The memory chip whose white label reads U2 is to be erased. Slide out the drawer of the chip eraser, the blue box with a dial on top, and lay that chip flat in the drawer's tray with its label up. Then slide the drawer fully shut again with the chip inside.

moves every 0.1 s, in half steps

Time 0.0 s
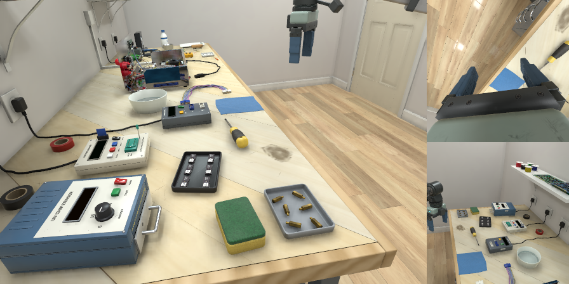C528 R569542453500600500440500420094e590491441

R500500500500500500460
R492502490500502500460
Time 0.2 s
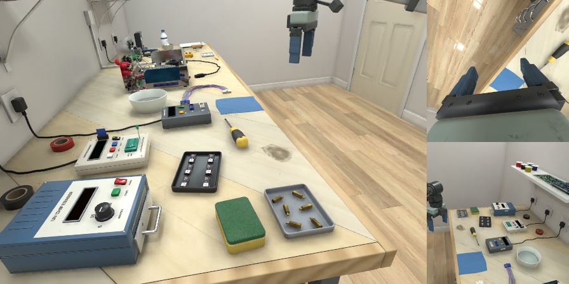C528 R569542453500600500440500420094e590491441

R479502474500506500460
R460506452500510500460
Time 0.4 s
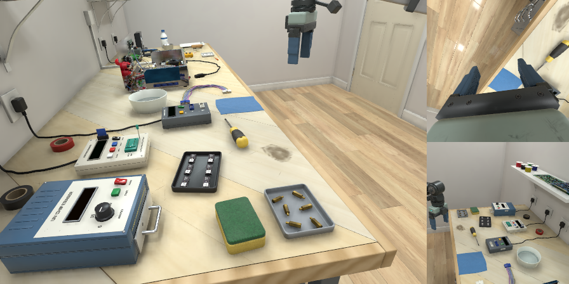C528 R566542449500600500438500422079e589491439

R445508434500514500460
R436508423500516500460
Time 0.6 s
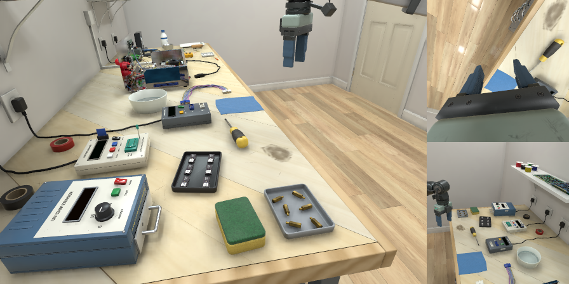C528 R561543442500600500434500425061e584492433

R432508418500518500460
R430510414500520500460
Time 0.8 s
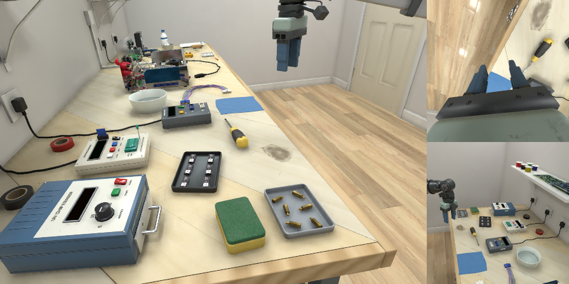C528 R555544435500600500430501428047e577492425

R430510414499520502500
R430508416499518502500
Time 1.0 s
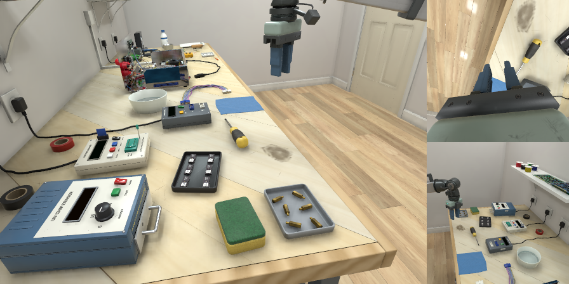C528 R546545424500600500424500435025e571493418

R430508414499518502500
R431510415500518500500
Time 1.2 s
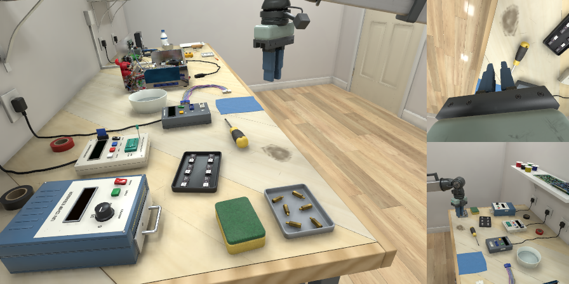C528 R539546415500600500420500440016e564494410

R431510415500518500500
R430510416498518499500
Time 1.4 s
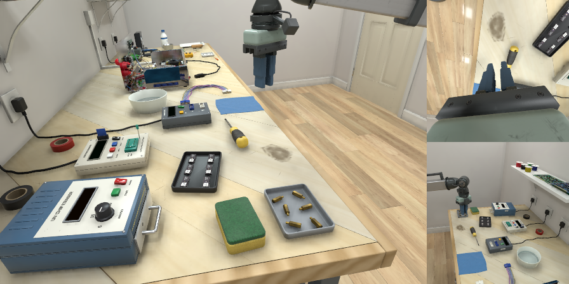C528 R532547406500600501416501446016e557495402

R430508414497518501500
R432508418499518502500
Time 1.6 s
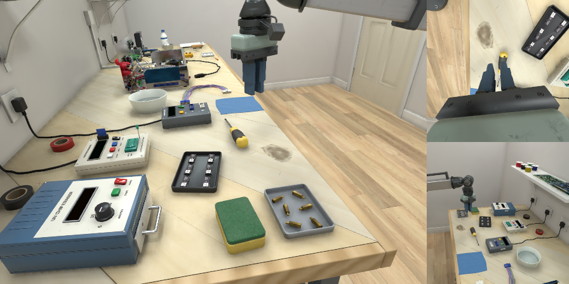C528 R526548399500600500414500450016e550495395

R431508415500518500500
R428510413500518500500
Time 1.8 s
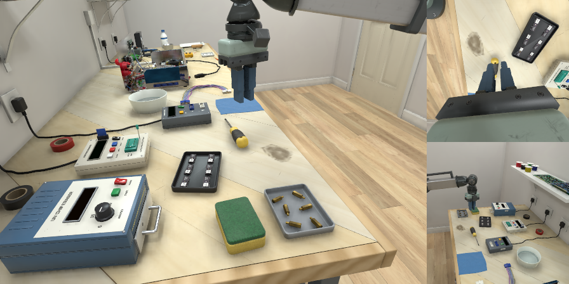C528 R517549388501600500410501457016e543496387

R430510416499518502500
R430510414499518502500
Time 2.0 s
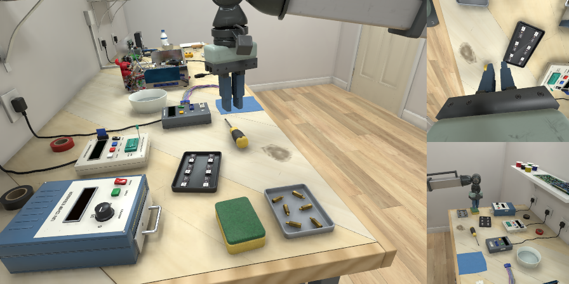C528 R510550379500600500407500463016e536497379

R430510416500518500500
R428510413500520500500
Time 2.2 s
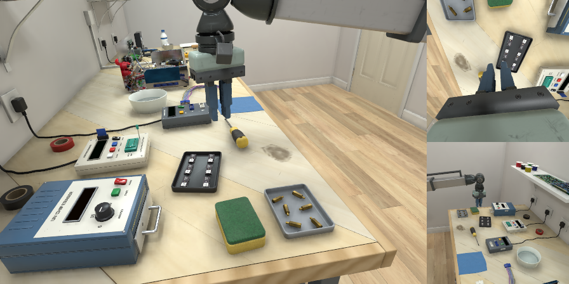C528 R505551372500600500405500468016e529498371

R430508416500520500500
R430508414499518502500
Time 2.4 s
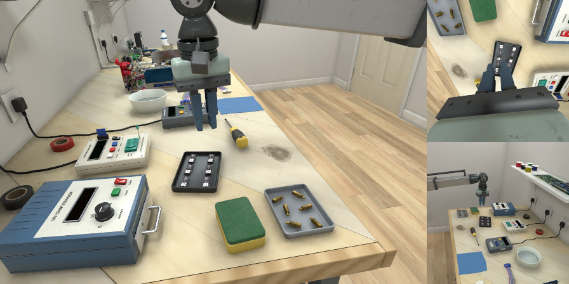C528 R496552361500600500403500477016e522498363

R430510414499518502500
R430510416500518500500
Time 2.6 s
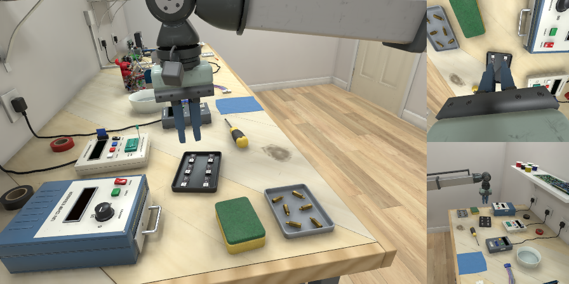C528 R489553352500600500401500483016e515499355

R430510416500518500500
R436514423500518500500
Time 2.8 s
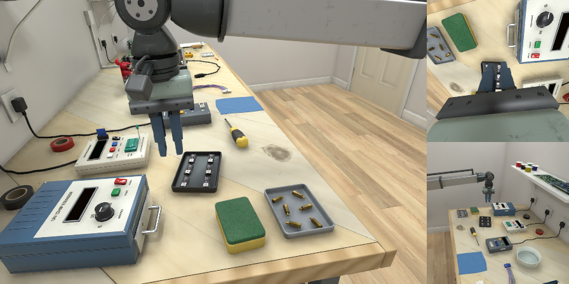C528 R481554343500600501401500490016e508500347

R443522430499516502500
R459532449499512502500
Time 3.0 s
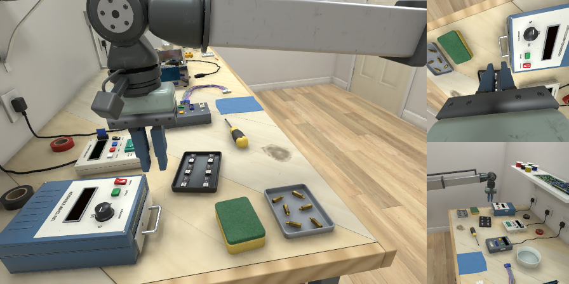C528 R476557336500600500400500495016e502502340

R477542473
R492538490
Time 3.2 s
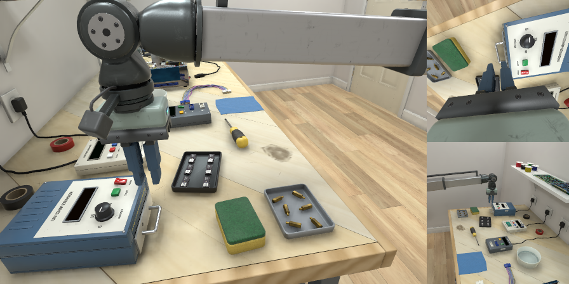C528 R474560334500600500400500497016e499505337

R498522496
hold
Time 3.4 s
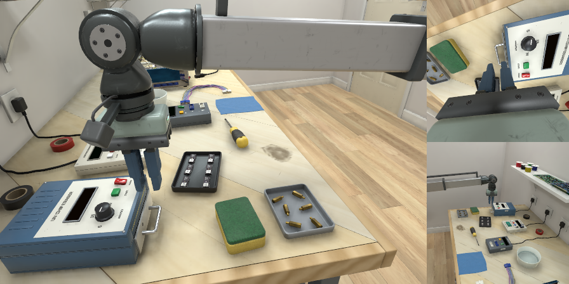C528 R474563334500600500400500497016e499508336

R500500500
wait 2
R500502500
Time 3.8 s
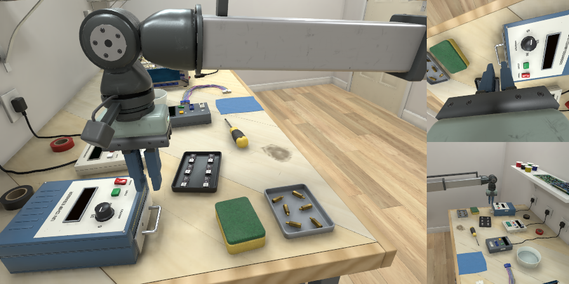C528 R474563334500600500400500497016e499508336

R502516501
R503534499
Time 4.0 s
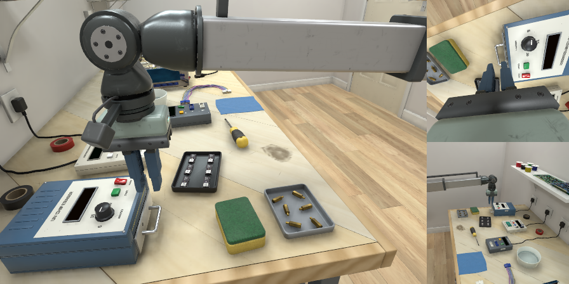C528 R474563334500600500400500497016e499509337

R503554499
R503564499
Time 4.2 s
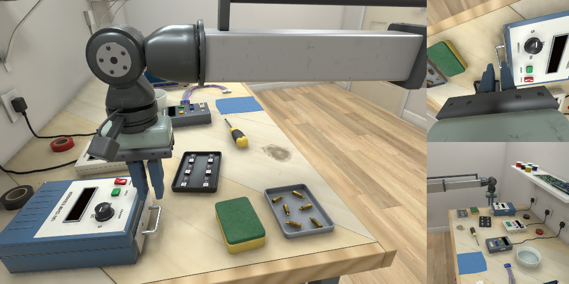C528 R474569334500600500400500497016e499514336

R500562500
R500552500
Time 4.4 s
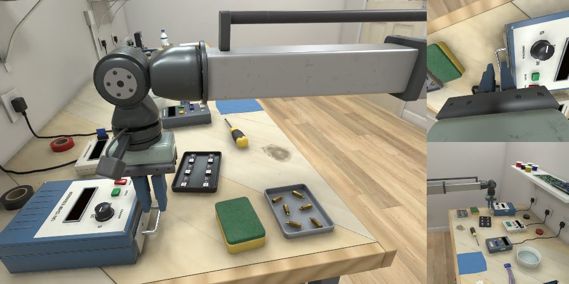C528 R474576334500600500400500497016e500520336

R500544500
R500532500
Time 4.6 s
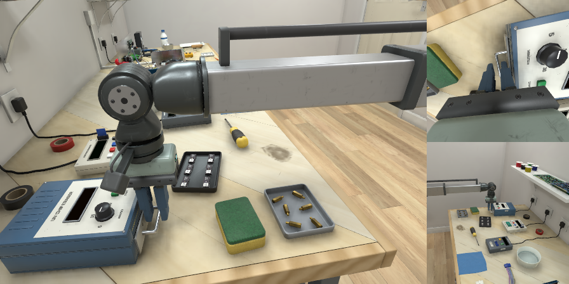C528 R475581334500600500400500497016e500524336

R500518500
R500506500
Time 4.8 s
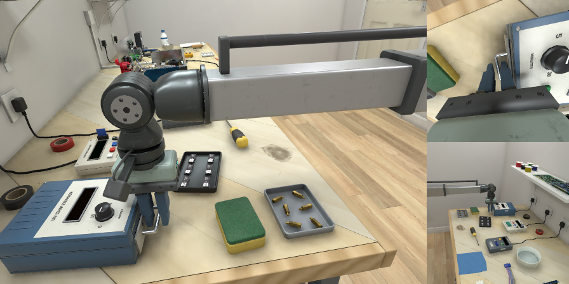C528 R474583334500600500400500497016e500526336

hold
R500500500500500500493
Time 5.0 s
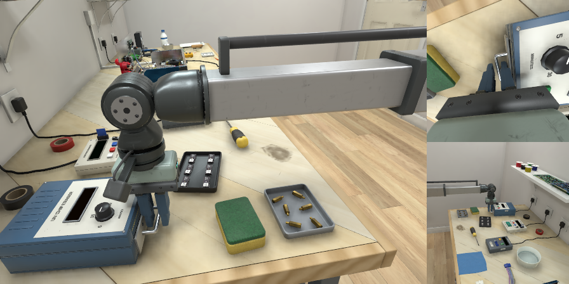C528 R474583334500600500400500497016e500526336

hold
R500500500
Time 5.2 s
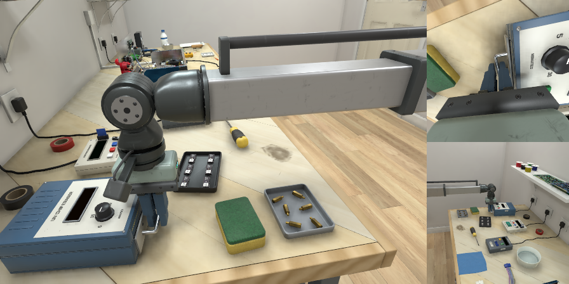C528 R474583334499600500400500497010e500526336

R500500500500500500496
hold
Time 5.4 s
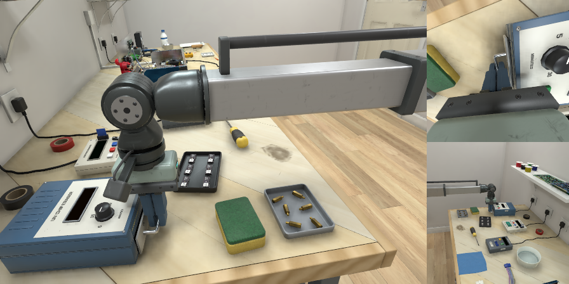C528 R474583334500600500400500497006e500526336

R500500500500500500497
hold
